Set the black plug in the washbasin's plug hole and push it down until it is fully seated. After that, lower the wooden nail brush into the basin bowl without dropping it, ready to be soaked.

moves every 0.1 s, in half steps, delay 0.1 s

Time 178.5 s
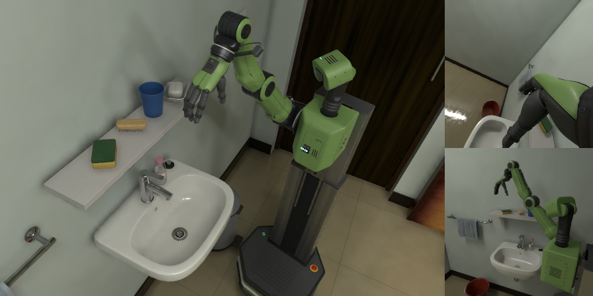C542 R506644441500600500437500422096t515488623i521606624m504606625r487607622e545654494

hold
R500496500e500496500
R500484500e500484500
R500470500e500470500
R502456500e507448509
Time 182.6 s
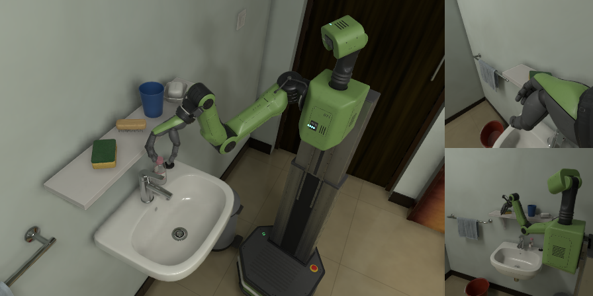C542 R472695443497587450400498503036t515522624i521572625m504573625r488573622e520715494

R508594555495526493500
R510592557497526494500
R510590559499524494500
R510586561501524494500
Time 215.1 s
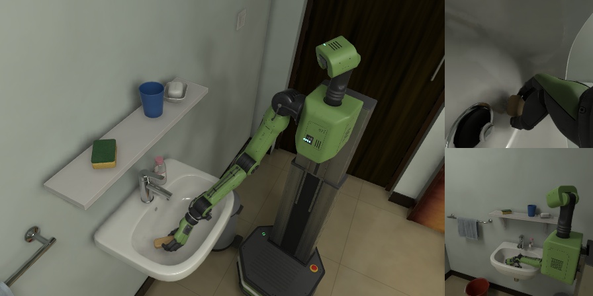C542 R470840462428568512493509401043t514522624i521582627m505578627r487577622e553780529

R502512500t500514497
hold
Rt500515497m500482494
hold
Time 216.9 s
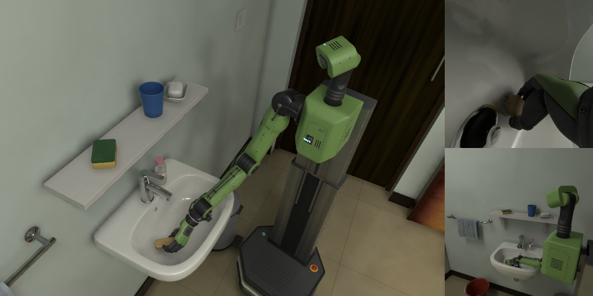C542 R470843462428568512493510401045t516520625i521583627m504578626r487576621e553780528

R500498500t500496500i500505501m500504500r500506500
R500490500t500484500i500513500m500512500r500514500
R500480500m500511499
R500466500i500507498
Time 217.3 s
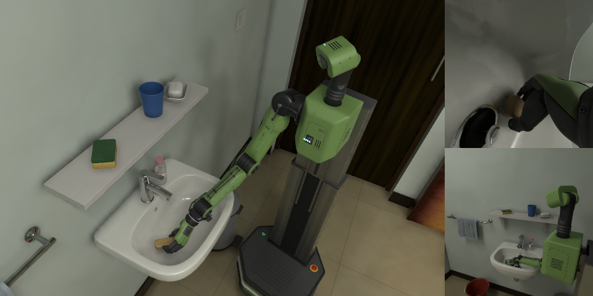C542 R470842462428568512493510401058t516514625i521591628m504584626r487583622e553780528

R500452498498500502500i500502498m500502499
R501434488494502501500i500498499
R502420478488504501500i500498498
R505412470486504501500t499500500
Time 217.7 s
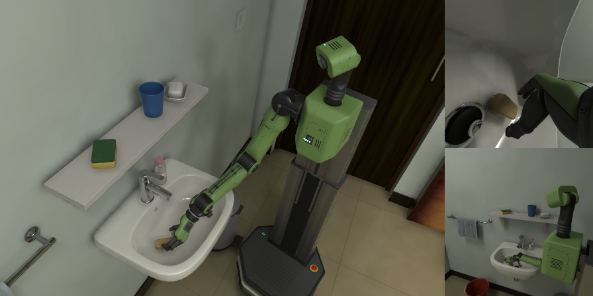C542 R470832461427568511492508401075t516503625i521594628m504591625r487591621e554781531

R507412469484504502500
R509422471484502502500i500499499
R510436477488502501500
R508454485492502499500
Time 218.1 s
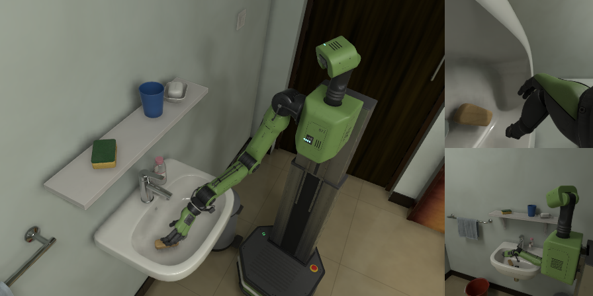C542 R472813454427568505490496401074t515503625i521593625m504591625r487591621e554781531

R505470490494502499500
R503486494
hold
R500500500
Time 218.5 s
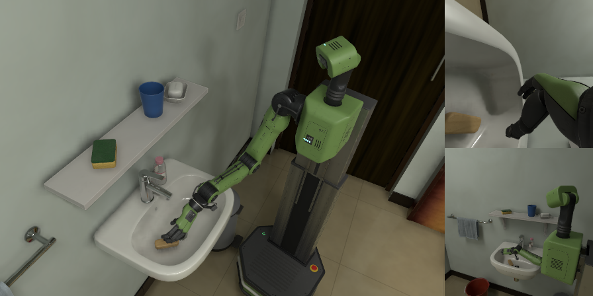C542 R473806452427569502489492401073t515503625i521591626m504591625r487591621e554781531

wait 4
R500502500
hold
hold
hold
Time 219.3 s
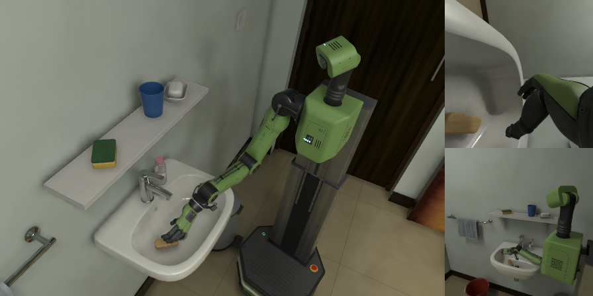C542 R473806452427569502489492401073t515503625i521591626m504591625r487591621e554781531

hold
hold
hold
hold
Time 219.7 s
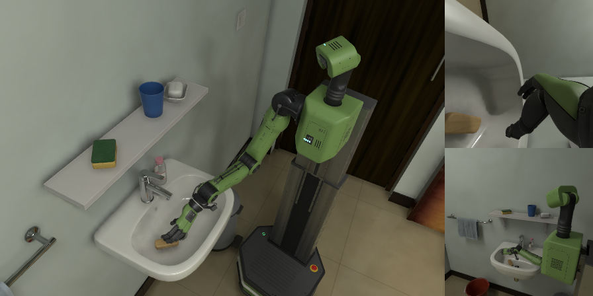C542 R473806452427569502489492401073t515503625i521591626m504591625r487591621e554781531

hold
hold
hold
hold
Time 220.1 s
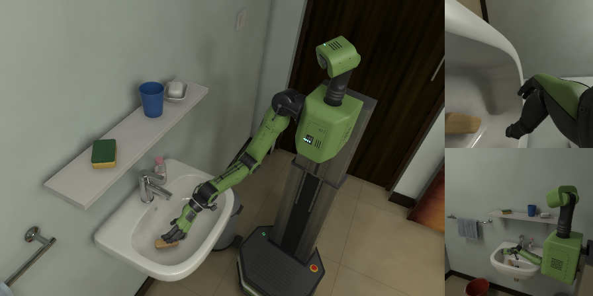C542 R473806452427569502489492401073t515503625i521591626m504591625r487591621e554781531

done
